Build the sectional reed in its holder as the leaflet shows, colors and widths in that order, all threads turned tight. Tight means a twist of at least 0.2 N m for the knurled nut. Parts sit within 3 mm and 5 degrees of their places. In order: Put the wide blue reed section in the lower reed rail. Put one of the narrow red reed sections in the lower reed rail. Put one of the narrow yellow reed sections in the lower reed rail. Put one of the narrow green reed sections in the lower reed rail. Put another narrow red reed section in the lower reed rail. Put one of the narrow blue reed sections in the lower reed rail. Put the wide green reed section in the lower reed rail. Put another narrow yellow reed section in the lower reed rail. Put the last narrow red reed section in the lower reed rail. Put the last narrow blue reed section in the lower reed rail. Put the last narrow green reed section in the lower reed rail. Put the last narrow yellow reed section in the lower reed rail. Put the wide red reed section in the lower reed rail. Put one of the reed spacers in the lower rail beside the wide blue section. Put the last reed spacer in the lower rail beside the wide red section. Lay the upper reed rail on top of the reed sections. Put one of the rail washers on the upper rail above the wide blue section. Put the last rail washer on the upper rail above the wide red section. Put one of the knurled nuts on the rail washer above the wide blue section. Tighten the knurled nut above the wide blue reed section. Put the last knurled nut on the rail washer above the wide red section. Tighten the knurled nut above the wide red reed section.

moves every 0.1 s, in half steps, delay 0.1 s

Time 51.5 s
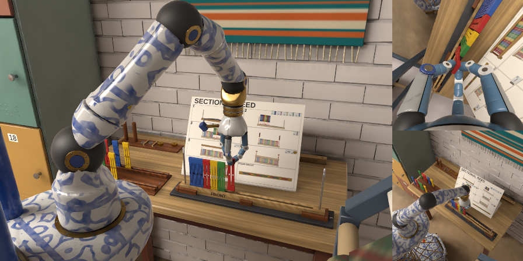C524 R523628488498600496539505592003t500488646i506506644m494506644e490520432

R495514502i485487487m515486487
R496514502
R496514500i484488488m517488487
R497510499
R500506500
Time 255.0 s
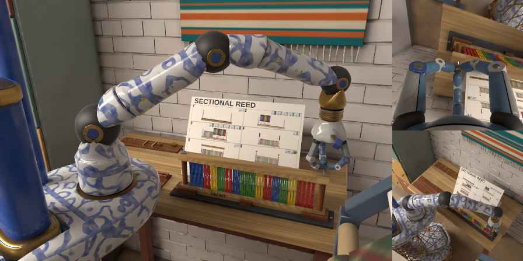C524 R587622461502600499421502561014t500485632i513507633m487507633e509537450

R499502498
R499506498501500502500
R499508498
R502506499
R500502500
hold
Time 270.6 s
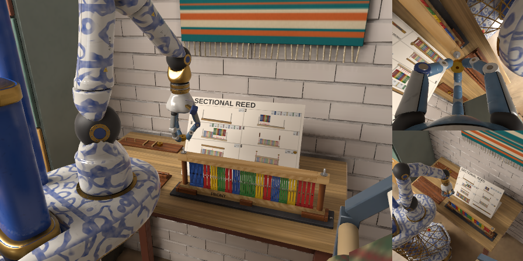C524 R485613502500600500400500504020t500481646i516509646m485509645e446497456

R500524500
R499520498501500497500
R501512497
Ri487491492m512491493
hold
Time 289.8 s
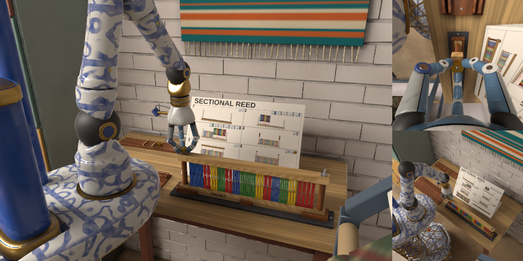C524 R485623502502600500585499553020t500481646i515509646m484510646e450498462

R500500500501610497500
R500500500501610497500
R498498501502610499500
R498500501502610499500
R499500498501610497500
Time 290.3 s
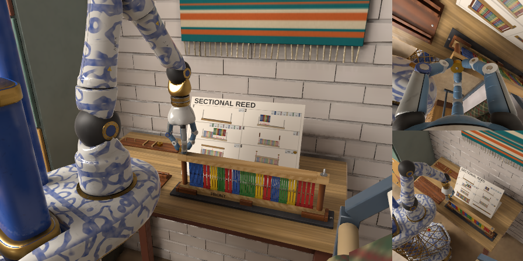C524 R485623502501600500588499452020t500482646i515509646m484510646e450498463

R499498498501610497500
R499500498502610499500
R498500501502610499500
R498500501499608498500
R500500500499592498500
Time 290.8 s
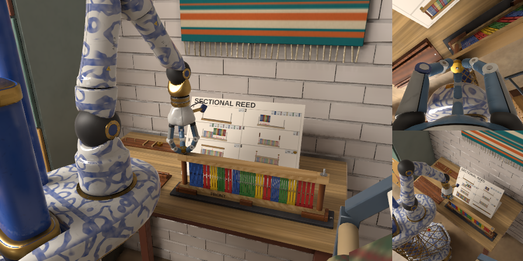C524 R485623502502600500501500400020t500482646i515509646m484510646e448498464

R500498500502568499500
R500498500500536500500
R498500501500512500500
hold
hold
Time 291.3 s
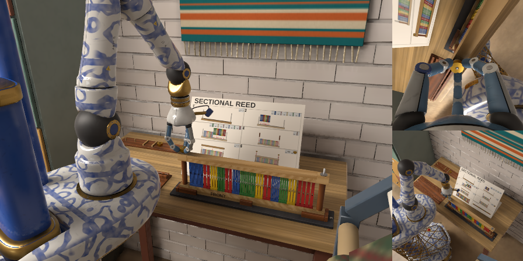C524 R485623502502600500459501409020t500481646i515509646m484510646e448498464

R500500500500498500500t500508497i492495496m507492496
R500498500500496500500t500503499i497498499m503497499
R500498500500494500500t500499500i501500500m499500500
R500500500498490501500t500499500i501501500m499501500
R500500500498480501500t500498500i501501500m499501500
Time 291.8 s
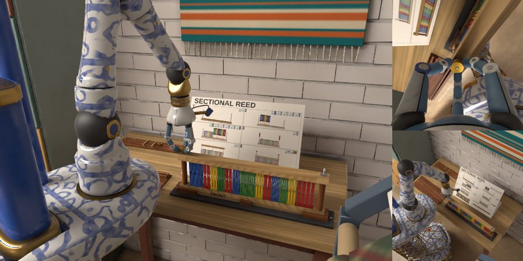C524 R485623502502600500463501407023t500480647i516510646m483510646e448498464

R500500500500466500500t500498500i502501500m498501500
R500500500500446500500t500494500i505502500m495503500
R500500500500428500500t500494500i507503500m494503500
R500500500498408501500
R499498498498394501500
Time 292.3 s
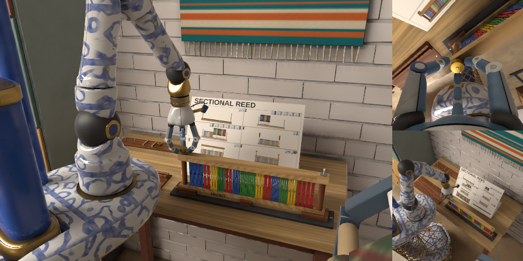C524 R485623502502600500512500401035t500474647i522513646m478513646e448498464

R500500500499388503500
R500500500499386503500t500499500
R500500500498384501500
R500500500498386501500
R500500500499386503500
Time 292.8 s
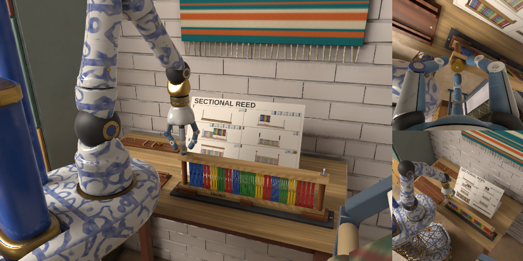C524 R485623502502600499594498465039t500472647i524514646m476514646e449498463

R500500500499386503500
R500498500499386503500
R500498500498384501500
R500500500498386501500
R500500500499386503500
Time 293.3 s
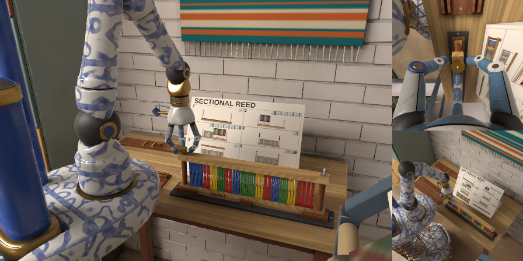C524 R485623502502600500574499568040t500472647i524514646m476514646e450498462

R500500500499386503500
R500500500498386501500
R500500500498384501500
R500500500498384501500
R500500500498386501500
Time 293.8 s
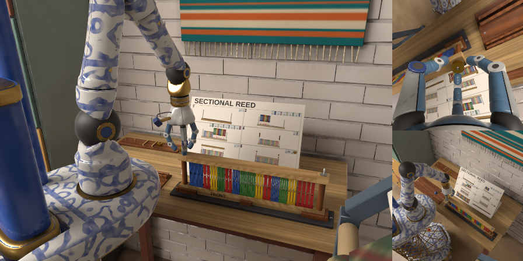C524 R485623502502600499473501596040t500472647i524514646m476514646e451498461

R500498500499386503500
R502498499499386503500
R502500499500388500500
R500500500500406500500
R498500501498432501500
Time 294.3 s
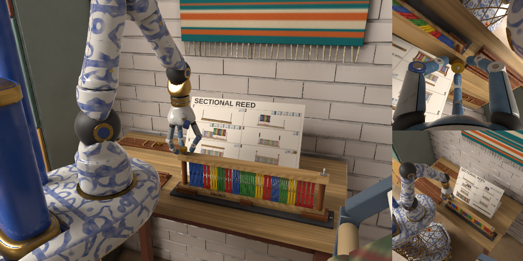C524 R485623502502600500403502522040t500472647i524514646m476514646e453499460

R500500500500464500500
R500498500500488500500
hold
R500500500
hold
hold
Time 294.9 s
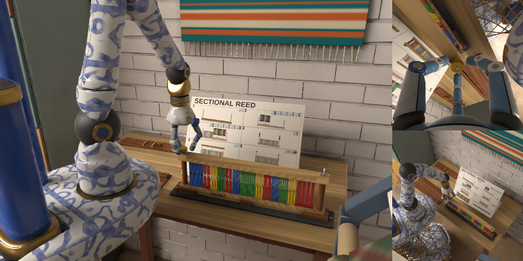C524 R485623502502600500400502498040t500472647i524514646m476514646e453499460

Rt500506500i496497500m504497500
R499500498502500499500t500512500i491495500m509495500
Rt500503499i497498499m503498499
R500500500t500507497i491495497m509495497
Rt500501499i497499500m501500500
Rt500499501i498499501m499501501
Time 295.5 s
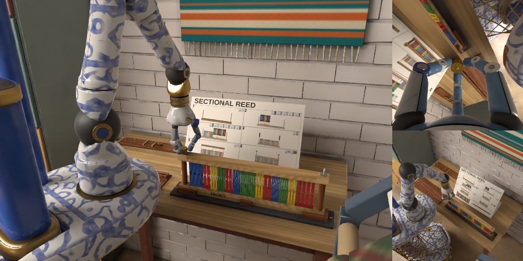C524 R485623502502600500400502498026t500479646i518510645m482510646e453498459

Rt500501500i501500500m501499500
R500500500500502500500t500505498i495497497m507495497
R500500500500506500500t500507497i493496496m509495496
R500500500500512500500t500505498i494497497m507496497
R500500500500526500500t500505498i493497497m507496496
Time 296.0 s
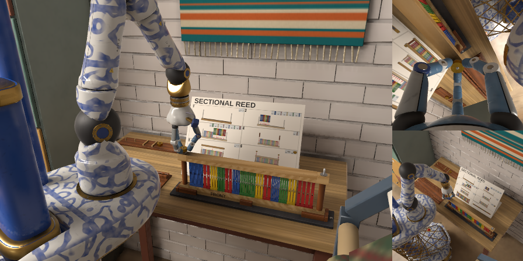C524 R485623502502600500400502501022t500480646i516509645m483510646e453498460

R500498500500544500500
R499498498502572499500
R499500498502598499500t500506497m507495496
R500500500502608499500t500507497i491496496m508494496
R501500502502610499500t500508497i490495495m510493495
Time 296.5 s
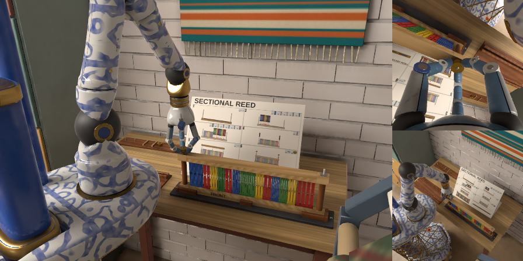C524 R485623502502600500416502554022t500481646i516508645m484510645e452498460

R500498500503610501500t500508497i489495495
R499498498503612501500m510492495
R500500500500610500500
R500500500500610500500
R502500499502612499500
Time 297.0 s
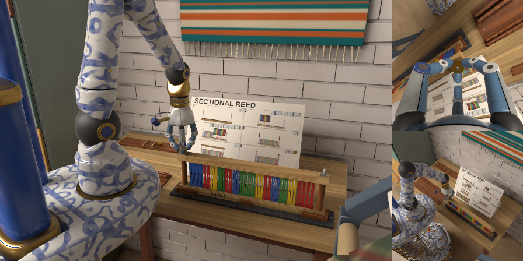C524 R485623502502600500505500600021t500481646i516508645m484510646e451498461

R502500499502610499500
R500500500502610499500
R500500500502610499500
R499500498502612499500
R501500497502610499500i488497494m510492494
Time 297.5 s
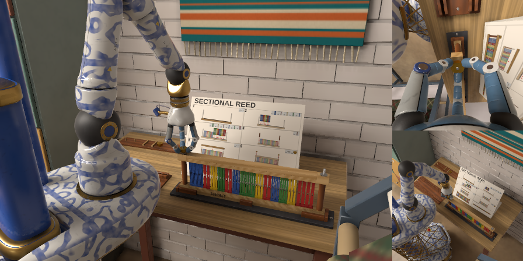C524 R485623502502600500590498544021t500481646i516508645m484510646e450498462

R502500499502610499500
R500500500502612499500
R500500500502610499500e501500497
R500500500502610499500
R500500500502610499500
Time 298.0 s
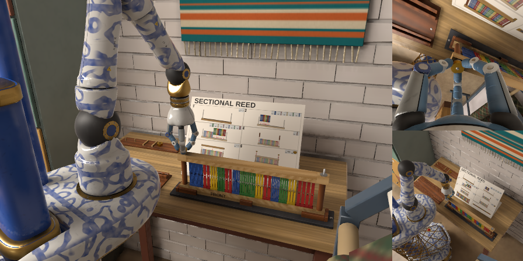C524 R485624502502600500582499443021t500481646i515509645m484510646e449498463

R500500500502610499500
R499500498502610499500
R499500498500608500500
R500500500500592500500
R500500500500568500500
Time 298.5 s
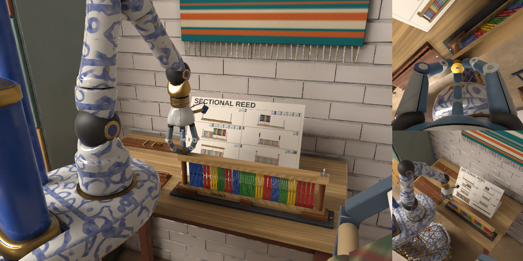C524 R485624502502600501491501400021t500481646i515509645m484510646e449499464

R500500500500538500500i489496495
hold
Rt500504498i493498498m506495497
hold
Rt500503498i495499498m505496497
Rt500502499i498499499m502499499
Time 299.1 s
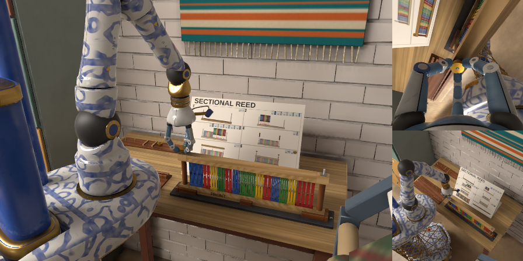C524 R485624502501600500460501409022t500481646i516509645m484510646e448499464

R499500498499498498500t500501500i500500499m500501500
R499500498499494498500t500499500i501501500m499501500
R500500500500490500500t500498500i501501500m499501500
R500500500500480500500t500497500i502501500m498501500
R500500500500466500500t500495500i505503500m495503500
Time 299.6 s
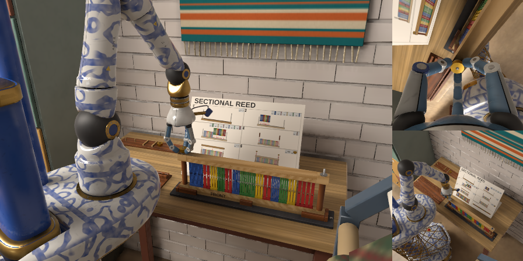C524 R485624502502600500465501406026t500478646i517510645m482511646e448499464

R500498500500446500500t500494501i505503501
R500498500498428501500i505503501m496502501
R500500500498408501500m497501501
R500500500498392501500
R500500500498386501500
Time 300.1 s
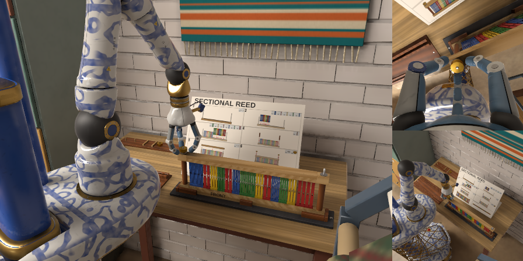C524 R485624502502600500532500405038t500472647i523513646m477514647e449498463

R500500500498384501500
R500500500498384501500i501501500
R500500500499386503500
R500500500499386503500
R500500500498384501500
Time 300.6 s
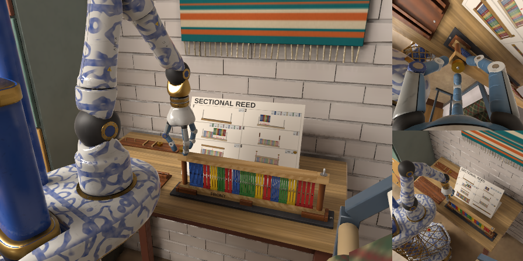C524 R485624502502600500599498486040t500472647i524514646m476514647e450498462

R500500500498384501500
R500498500498386501500
R502498499498384501500
R500500500498384501500
R500500500498386501500
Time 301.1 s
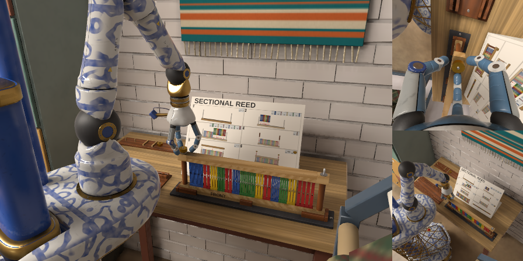C524 R485623502502600500557499582040t500472647i524514646m476514647e451498461

R500500500498384501500
R500500500498384501500
R500500500498384501500
R500500500498386501500
R500500500500386500500
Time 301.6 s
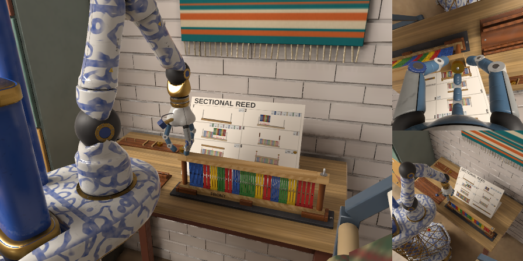C524 R485624502502600500451501587040t500472647i524514646m476514647e452499461

R500498500500384500500
R500498500498388501500
R500500500498408501500
R500500500500430500500
R500500500500462500500
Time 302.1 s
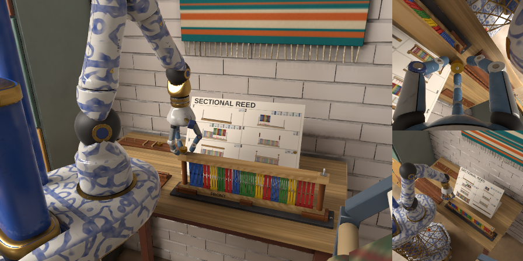C524 R485624502502600500400502507040t500472647i524514646m476514647e453499459

hold
hold
hold
R499498498t500503500i498499500m503499500
R499496498499500498500t500509500i494496500m507496500
Rt500511500i490494500m509495500
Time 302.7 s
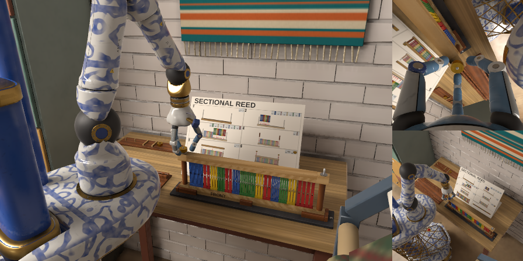C524 R485624502502600500400502497039t500472647i524514646m476514647e453499459

Rt500503499i496498499m504497499
Rt500501500i499500500m502499500
Ri497498500
R500500500t500505499i497498499m505497498
R500500500500502500500t500506498i494496498m507496497
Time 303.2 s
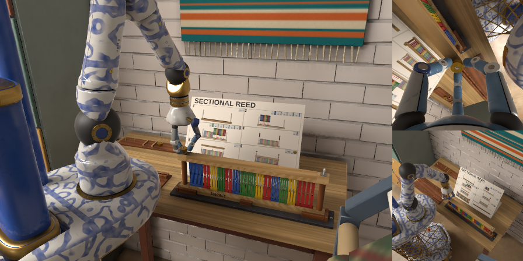C524 R485623502502600500400502497025t500479647i518510646m482510647e453498459

R500500500500506500500m507496497
R500500500500512500500t500506497i494496497m508495496
R500500500500526500500t500507497i493496497m509494496
R500500500500544500500t500508497i492496496
R500500500502574499500t500508497i491496496m508493496
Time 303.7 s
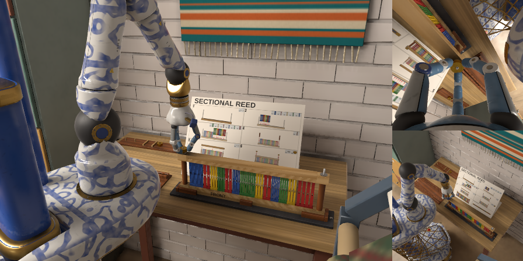C524 R485623502502600500400502508021t500481646i516509646m484511646e453499459

R500500500502598499500i490496495m509492495
R499500498502608499500t500509496i489495495m510491494
R500500500502612499500t500510495i488494494m512490493
R500500500502614499500
R502500499502612499500
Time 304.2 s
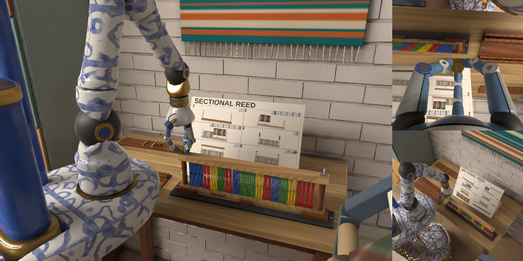C524 R485623502503600500444501583021t500482646i515509646m485510646e452498460

R502500499502612499500
R500500500502612499500
R500500500502612499500
R502500499502612499500
R502500499502612499500
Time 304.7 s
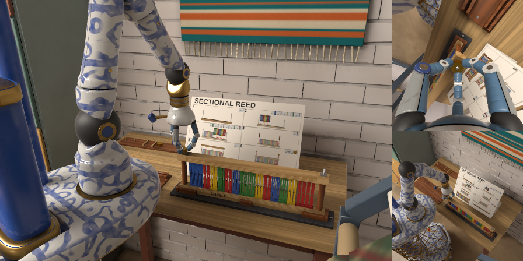C524 R485623502502600500547499588020t500482646i515509646m485510646e451498462

R499500498502612499500
R499500498504612498500
R500500500502612499500m511489493
R500500500502612499500
R500500500502612499500
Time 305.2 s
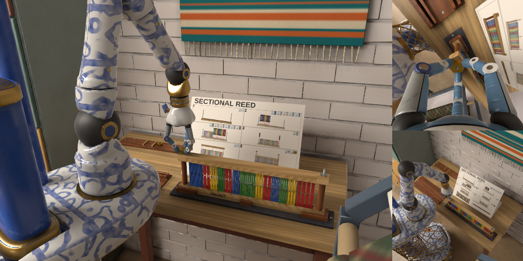C524 R485623502502600500600498501020t500482646i515509646m485510646e450498463

R499500498502612499500
R500500500501612497500
R498500501501612497500
R498500501502612499500
R497500499502612499500
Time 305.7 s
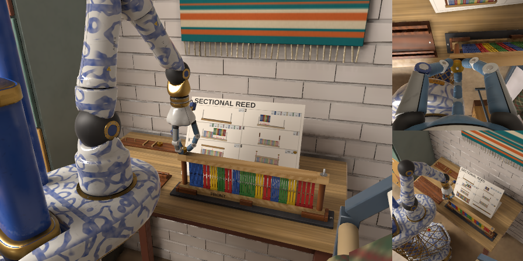C524 R485624502502600500548499412020t500482646i515509646m485510646e448498464

R498500501502608499500
R500500500502592499500
R500500500500570500500
R497498499500538500500
R500498500500512500500
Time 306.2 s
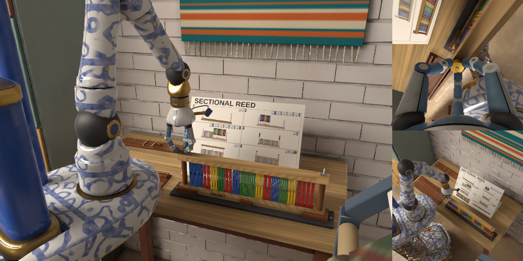C524 R485624502502600500460501408020t500481646i516509646m485510646e448499464

R500500500m510489494
hold
Rt500508497i490496496m508492496
Rt500503499i497499499m503497499
R500500500500498500500t500499500i501500500m499500500
R500500500500494500500t500499500i501501500m499501500
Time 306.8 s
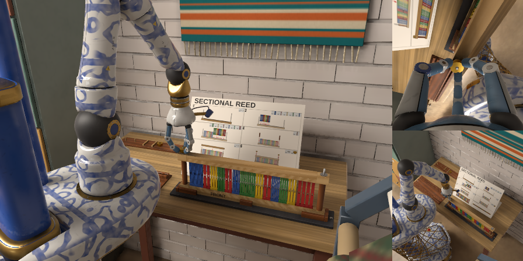C524 R485624502502600500456501410021t500481646i516509646m485510646e448499464

R500500500500490500500t500498500i501501500m498501500
R500500500500480500500t500498500i502501500m498501500
R500500500500466500500t500494500i505503500m494503500
R500500500500448500500t500494500i506504500m494503500
R500500500498430501500m495502500
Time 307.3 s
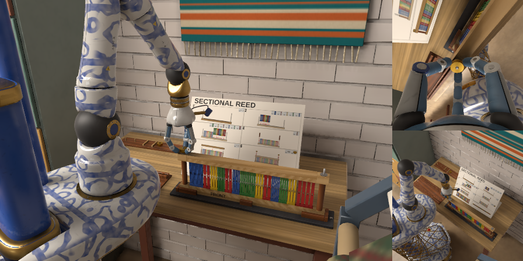C524 R485624502502600500471501404028t500477647i519510646m482512647e448499464

R500498500498416501500m497501500
R500498500498410501500
R499500498498408501500m499500500
R500500500498406501500
R500500500500406500500
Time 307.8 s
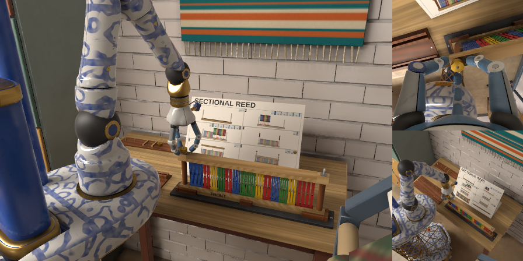C524 R485623502502600500548499412039t500472647i524514646m476514647e448498464

R500500500500406500500
R502500499498406501500
R502500499498406501500
R500500500498408501500
R500498500498410501500
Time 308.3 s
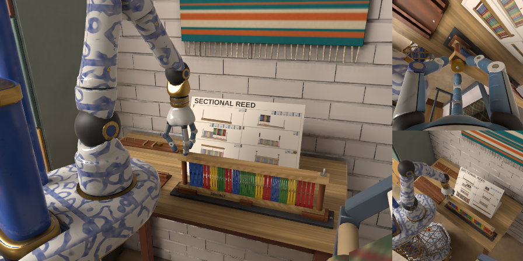C524 R485624502503600500599498484039t500472647i524514646m476514647e449498463

R500498500498418501500
R500500500498434501500
R500500500498464501500
hold
hold
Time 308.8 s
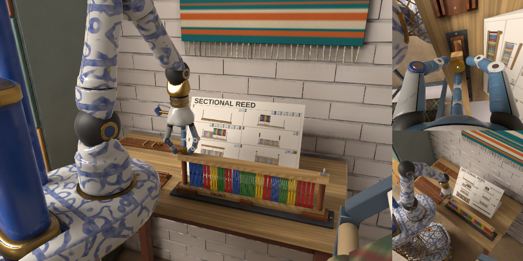C524 R485623502502600500588498547039t500472647i524514646m476514647e450498462

R501500502502500504500t500503500i498499500m502499500e511500495
R502500504503500507500t500508500i494496500m507496500
Rt500504500i497499500m503498500
Rt500507498i491495497m509495497
Rt500502500i499499500m502499500
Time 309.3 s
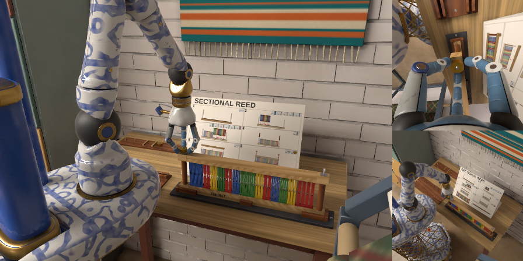C524 R485624502499600501588500548029t500478647i520512646m480511647e452499462

Rt500504501i497498501m503498501
Rt500502500i498499500m503498499
R500500500500504500500t500511494i486492492m515491491
R500500500500516500500t500519489i477486484m525486483
R500500500500532500500t500519489i477487484m524486483
